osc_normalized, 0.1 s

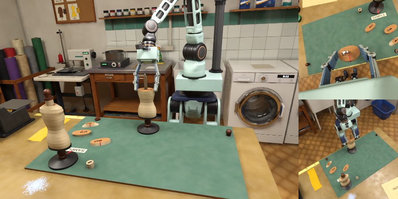R 434 -200 227, 47 0 -88, -1 -100 -1, 79. Base. Camera 1316 48 517, -90 -24 -36, -24 97 -5

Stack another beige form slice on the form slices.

[0.000, 0.000, 0.000, 0.000, 0.000, 0.000, -0.41, 0.000, 0.000, 0.000]
